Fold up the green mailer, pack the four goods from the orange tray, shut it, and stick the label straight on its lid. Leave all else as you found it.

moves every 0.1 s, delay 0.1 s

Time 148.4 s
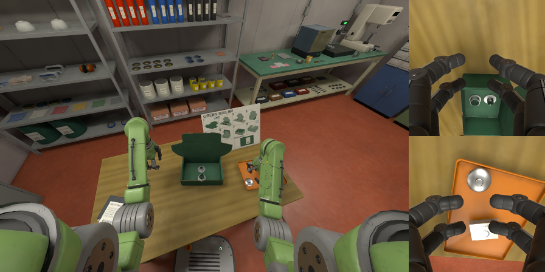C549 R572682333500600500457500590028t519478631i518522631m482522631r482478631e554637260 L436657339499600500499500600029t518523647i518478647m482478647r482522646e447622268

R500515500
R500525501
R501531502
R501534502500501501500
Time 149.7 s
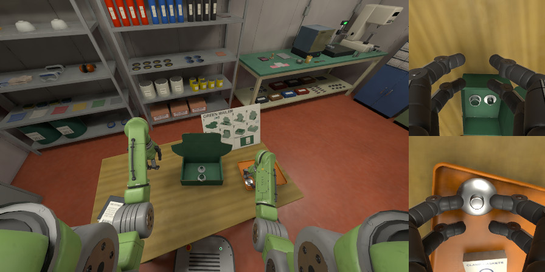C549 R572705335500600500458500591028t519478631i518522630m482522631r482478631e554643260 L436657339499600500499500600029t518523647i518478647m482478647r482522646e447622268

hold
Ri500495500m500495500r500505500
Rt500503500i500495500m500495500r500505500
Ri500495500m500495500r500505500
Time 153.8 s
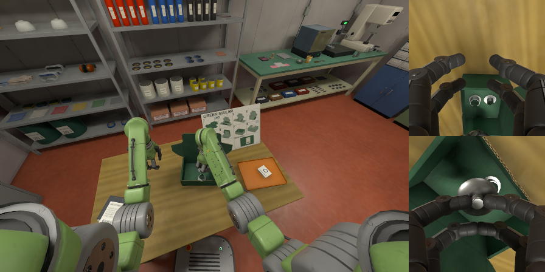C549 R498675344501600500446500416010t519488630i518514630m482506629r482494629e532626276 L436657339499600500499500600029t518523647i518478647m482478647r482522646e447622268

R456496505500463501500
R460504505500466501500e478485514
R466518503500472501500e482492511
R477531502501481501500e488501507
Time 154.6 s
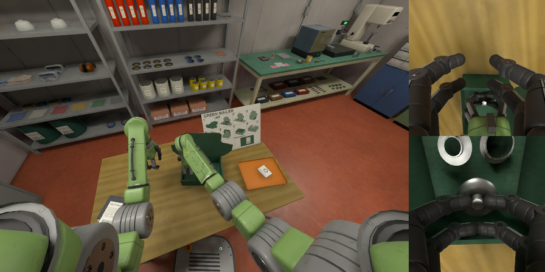C549 R478695347501600499501499400010t519488630i518514630m482506629r482494629e521624283 L437657339500600500499500600029t518523647i518478647m482478647r482522646e448622268

R502529499
R502518499
R502511499
R502506499
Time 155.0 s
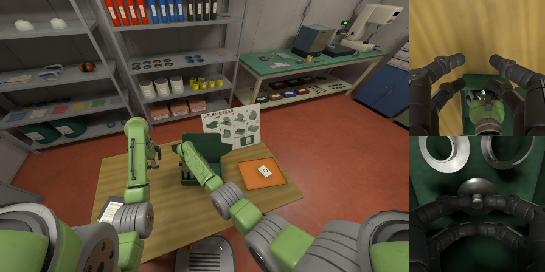C549 R478704346500600499500499400010t519488630i518514630m482506629r482494629e520626284 L437657339500600500499500600029t518523647i518478647m482478647r482522646e448622267

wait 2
Rt500505498i500492496m500493497r500506497
Rt500502499i500497499m500498499r500502499
Rt500499500i500501500m500501500r500499500
Rt500498500
Rt500498500i500502500m500502500r500498500
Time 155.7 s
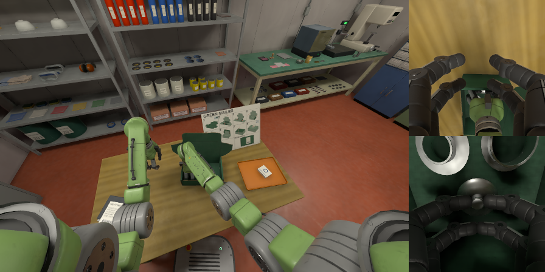C549 R478705347500600500500500400014t519486630i518516630m482508629r482493629e520626284 L437657339500600500499500600029t518523647i518478647m482478647r482522646e448622268

Rt500497500i500503500m500502500r500498500
Rt500494500i500506500m500507500r500493500
Rt500489501i500511500m500513500r500487500
Rt500489502i500512500m500512501r500488501
Rt500491502i500510500
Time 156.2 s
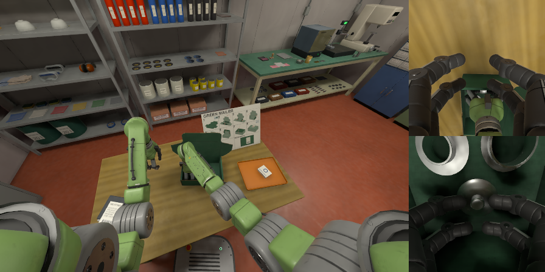C549 R478705347500600500500500400031t519478630i518525630m482518630r482482630e520626284 L436657339500600500499500600029t518523647i518478647m482478647r482522646e447622268

Ri500503501m500504501r500496501
Rt499496501i500497501
Rt499501499i500494500
Rt500505499i500494500
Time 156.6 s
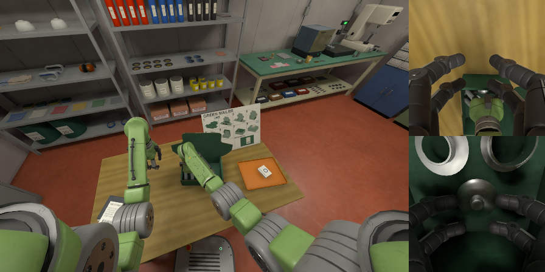C549 R478705346500600500500500400039t518472631i518527631m482522631r482478631e520626284 L436657339500600500499500600029t518523647i518478647m482478647r482522646e448622268

Ri500498499m500499499r500501499
Rt500506499i500495498m500495498r500505498
Rm500494498r500506498
Rt500503499
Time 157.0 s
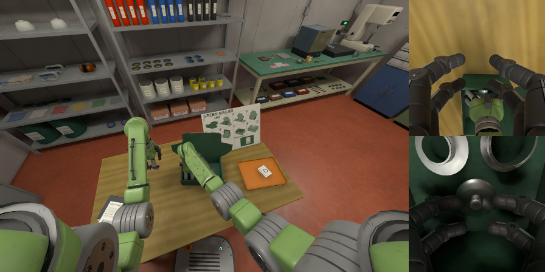C549 R478705347500600500500500400029t518479630i518523629m482518629r482482629e520626284 L436657339500600500499500600029t518523647i518478647m482478647r482522646e447622268

R501498499t500499501i500499501m500504502r500496502
R501490499
R500479499
R500467499m500502500r500498500
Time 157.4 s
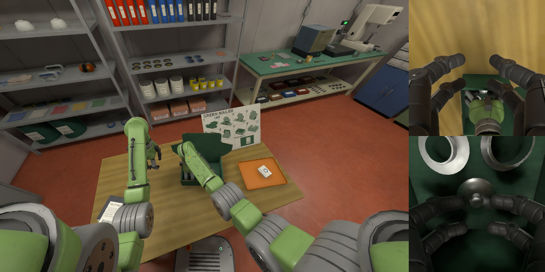C549 R478701346500600500500500400028t518478631i518522630m482521631r482479631e521626283 L437657339500600500499500600029t518523647i518478647m482478647r482522646e448622267

R501458499
R501453499
R503453498
R511459492
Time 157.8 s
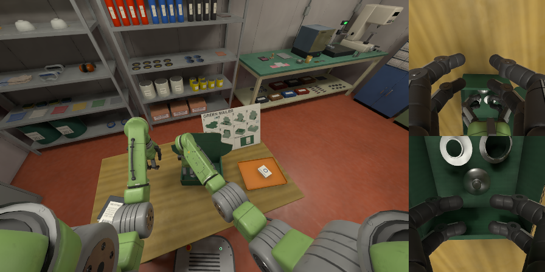C549 R478683346500600500500500400029t518478631i518522630m482522630r482478630e522622282 L436657339500600500499500600029t518523647i518478647m482478647r482522646e447622268

R520466486
R523478484
R521487486
R513495491
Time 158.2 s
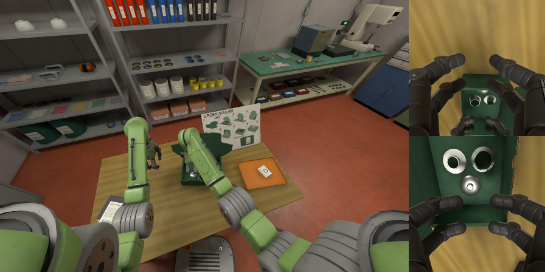C549 R486673341499600500500500400029t518478631i518522630m482522630r482478630e527622276 L436657339500600500499500600029t518523647i518478647m482478647r482522646e447622268

hold
hold
hold
hold
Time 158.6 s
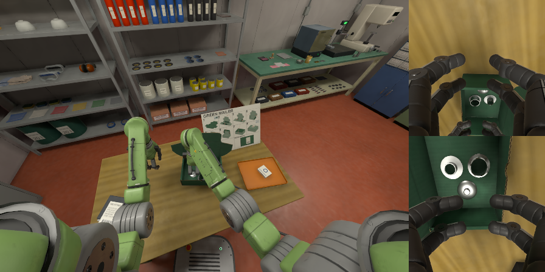C549 R487673340500600500500500400029t518478631i518522630m482522630r482478630e528622276 L436657339500600500499500600029t518523647i518478647m482478647r482522646e448622268

Rt500495505i500506506m500506506r500494506
Rt500483513i500522515m500522515r500478515
Rt500464517i500540517m500540517r500460517
R501499499t500457510i500544509m500544509r500456509
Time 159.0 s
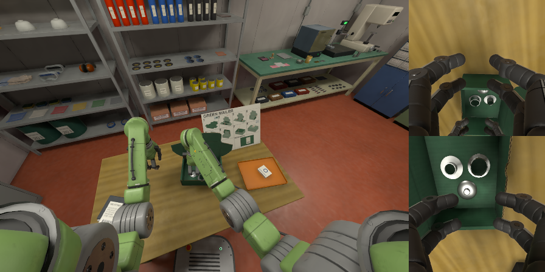C549 R487673340500600500500500400068t518460644i518543645m482542645r482458645e528622276 L436657339500600500499500600029t518523647i518478647m482478647r482522646e447622268

hold
Rt500483498m500515498r500485498
Ri500505499
hold
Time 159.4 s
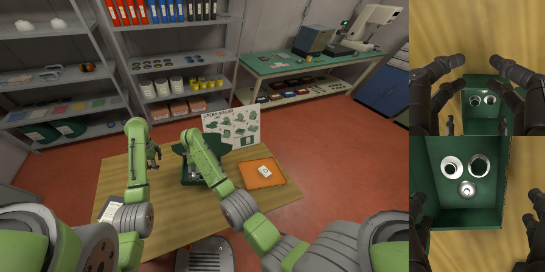C549 R487673340500600500500500400126t518427647i518574646m482573646r482427646e528622276 L436657339500600500499500600029t518523647i518478647m482478647r482522646e447622268

R503499499500499500500t500505500i500497500m500497500r500503500
R512500499500498500500t500511500i500490500m500491500r500509500
R523501500500497500500t500513500i500488500m500488500r500512500
R538503502500495500500t500510500i500489500m500488500r500511500
R549504502500494500500t500506500i500489500m500489500r500511500
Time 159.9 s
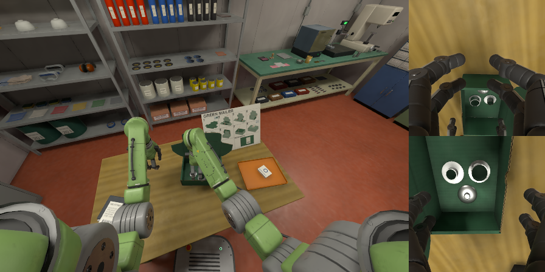C549 R493673341500600500503500400108t518439647i518563647m482563647r482437647e532623274 L437657339500600500499500600029t518523647i518478647m482478647r482522646e448622268

R554504502500493500500t500504500i500489500m500488500r500512500
R554503502500493500500t500504500i500489500m500488500r500512500
R554503503500493499500t500505500i500490500m500495500r500505500
R554504503500493499500t500507500i500496500m500495500r500505500
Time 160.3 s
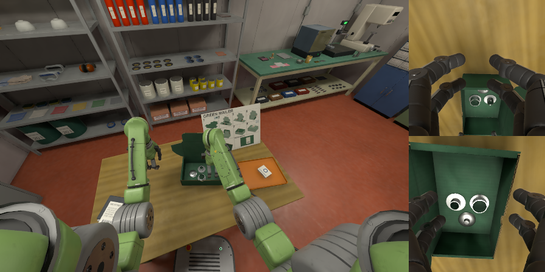C549 R515675342499600500513500401089t518445647i518550647m482549647r482451647e541624270 L436657339500600500499500600029t518523647i518478647m482478647r482522646e447622268

R554504503500493499500t500508500i500497500
R554504503501493499500t500499500i500496500m500495500r500505500e515497495
R553504502500493499500t500502500i500488499m500489499r500511499
R553504502500493500500i500499500m500499500r500501500
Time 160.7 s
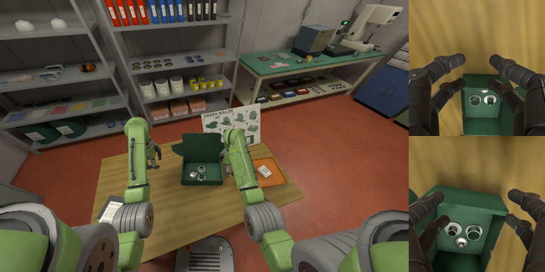C549 R537677344500600500523500403079t518450647i518545647m482545647r482455647e547624268 L436657339500600500499500600029t518523647i518478647m482478647r482522646e447622268

R554504502500493500500t500504500i500498500m500498500r500502500
R554503503501493499500t500503499i500506500m500505500r500495500
R554503503501493499500
R553504502500493499500t500501500i500503500m500503500r500497500
